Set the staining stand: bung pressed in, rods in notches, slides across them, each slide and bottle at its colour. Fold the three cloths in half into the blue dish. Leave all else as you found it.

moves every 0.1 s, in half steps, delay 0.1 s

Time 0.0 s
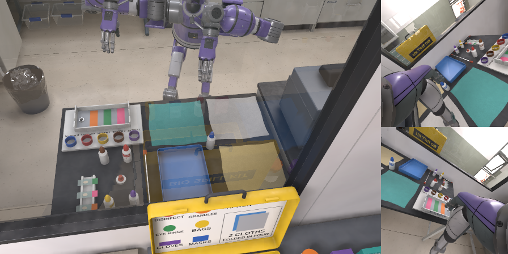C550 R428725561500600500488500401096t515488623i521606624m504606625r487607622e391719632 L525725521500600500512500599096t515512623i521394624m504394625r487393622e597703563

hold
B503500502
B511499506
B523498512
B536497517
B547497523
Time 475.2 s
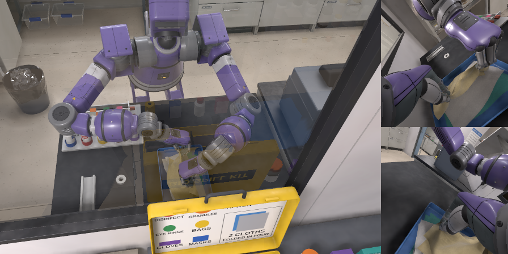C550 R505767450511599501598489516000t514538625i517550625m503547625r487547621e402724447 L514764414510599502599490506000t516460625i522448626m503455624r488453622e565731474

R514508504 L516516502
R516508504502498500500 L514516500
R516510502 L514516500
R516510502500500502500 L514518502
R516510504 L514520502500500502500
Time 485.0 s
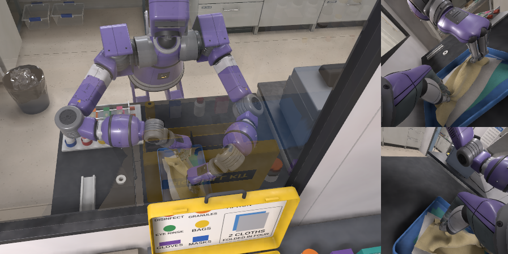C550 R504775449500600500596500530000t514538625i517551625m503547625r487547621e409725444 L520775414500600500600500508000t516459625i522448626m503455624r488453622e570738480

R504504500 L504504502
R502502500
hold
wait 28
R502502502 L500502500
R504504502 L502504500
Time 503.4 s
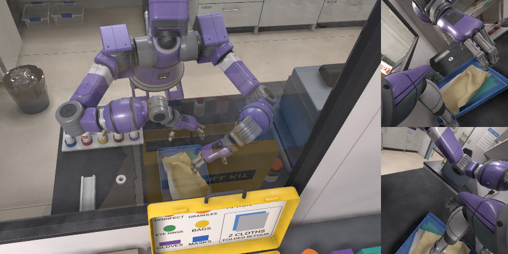C550 R508751454501600500596499530096t515487623i521606624m504606625r487607622e413715440 L530751422500600499598500518096t515512623i521396625m504394625r487393622e582731485

hold
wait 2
B498500500
B490500500
L500498502 B478500500
B463500500
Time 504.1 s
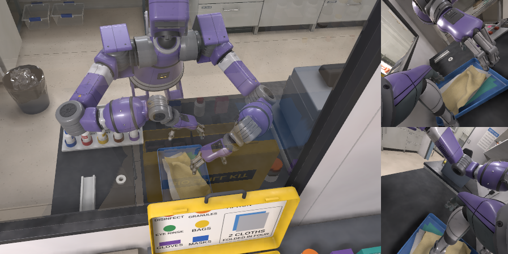C550 R508751455501600500596499530096t515487623i521606624m504606625r487607622e413715441 L530751423500600500598500518096t515512623i521396625m504394625r487393622e581731486

B451500500
B442500500
B438500500
B435500500
B434500499
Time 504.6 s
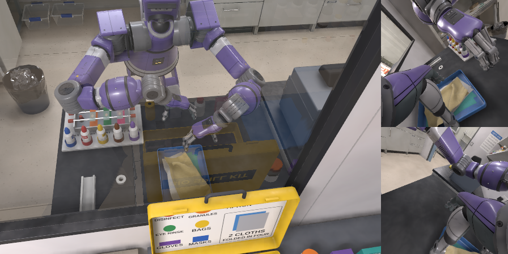C550 R500751482501600500596499530096t515487623i521606624m504606625r487607622e406715465 L522751450500600499598500518096t515512623i521396625m504394625r487393622e574731510

B438500499
B444500500
B453500500
B465500500
B479500500
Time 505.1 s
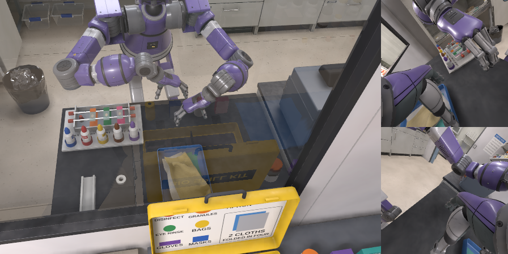C550 R491750511501600500596499529096t515487623i521606624m504606625r487607622e397715495 L513750479500600499598500517096t515512623i521396625m504394625r487393622e565731539

hold
hold
hold
hold
hold
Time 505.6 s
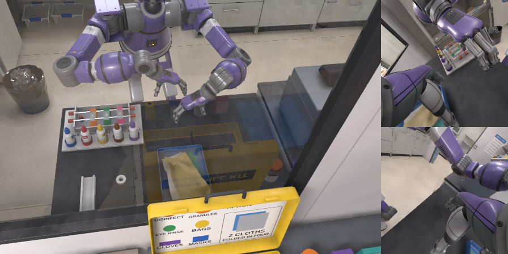C550 R491751513501600500596499529096t515487623i521606624m504606625r487607622e395715500 L513751481500600499598500518096t515512623i521396625m504394625r487393622e564731544

hold
hold
hold
hold
hold
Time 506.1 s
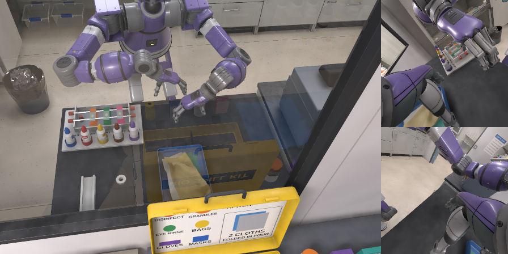C550 R491751514501600500596499529096t515487623i521606624m504606625r487607622e395715500 L513751481500600499598500517096t515512623i521396625m504394625r487393622e564731544

hold
hold
hold
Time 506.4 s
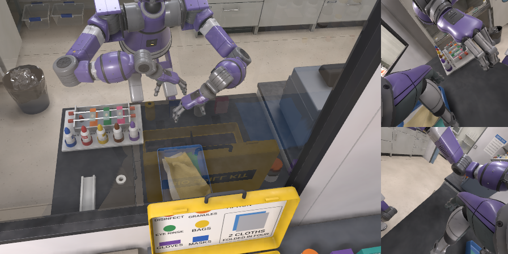C550 R491751514501600500596499529096t515487623i521606624m504606625r487607622e395715500 L513751481500600499598500517096t515512623i521396625m504394625r487393622e564731544

hold
hold
hold
hold
hold
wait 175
done
